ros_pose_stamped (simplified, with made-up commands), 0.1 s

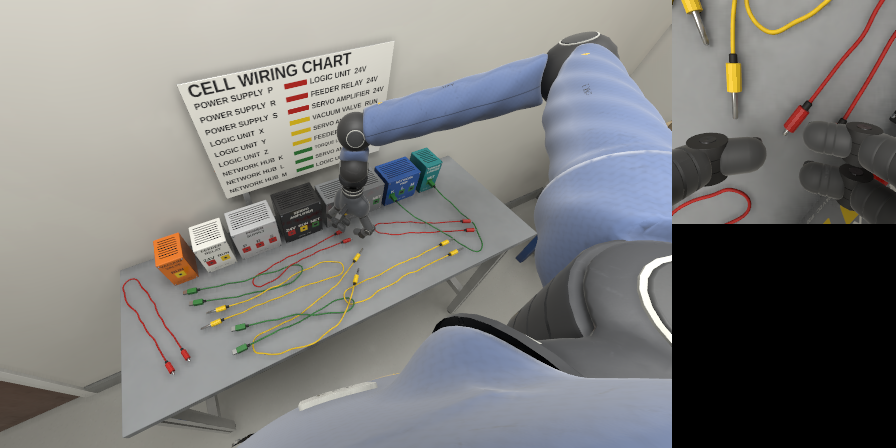R 612 -328 80, -1 0 -100, 87 50 -1, 23, tips 0 -23 159, 15 22 160, -15 22 160. Base. Head -26 52. Camera 125 -41 829, 56 -27 -79, -44 -90 0
pose: {position: {x: 0.6116, y: -0.3276, z: 0.0799}, orientation: {x: -0.500, y: -0.866, z: 0.002, w: 0.002}}
gripper: {position: 0.0226}
thumb: {thumb_x: 0.0000, thumb_y: -0.0235, thumb_z: 0.1590}
index: {index_x: 0.0152, index_y: 0.0216, index_z: 0.1601}
middle: {middle_x: -0.0152, middle_y: 0.0217, middle_z: 0.1600}
base: {forward: 0.0000, left: 0.0000, turn_left: 0.000}
head: {pan: -0.451, tilt: 0.899}

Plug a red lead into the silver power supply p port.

pose: {position: {x: 0.6133, y: -0.3252, z: 0.0754}, orientation: {x: -0.523, y: -0.852, z: -0.007, w: -0.006}}
gripper: {position: 0.0227}
thumb: {thumb_x: 0.0000, thumb_y: -0.0235, thumb_z: 0.1589}
index: {index_x: 0.0152, index_y: 0.0217, index_z: 0.1601}
middle: {middle_x: -0.0152, middle_y: 0.0218, middle_z: 0.1599}
base: {forward: -0.0001, left: 0.0000, turn_left: 0.000}
head: {pan: -0.452, tilt: 0.899}
